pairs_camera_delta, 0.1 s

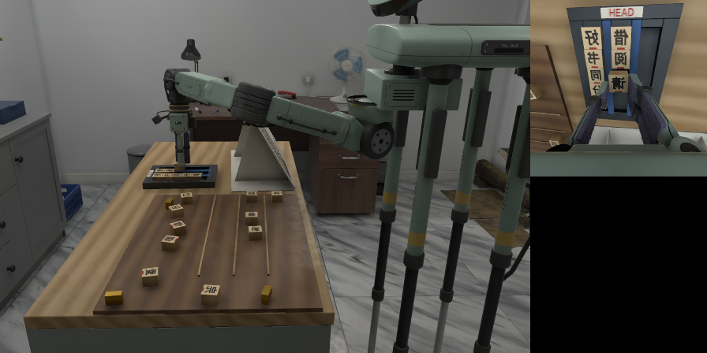R -263 -55 1403, 0 97 25, -4 -25 97, 29. Base. Camera 508, 0 -94 -35

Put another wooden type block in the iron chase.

position x=+0 y=+11 z=+6 rotation rx=+0.0 ry=+0.1 rz=+0.0 grip=-8 | base forward=+0 left=+0 turn_left=+0.0
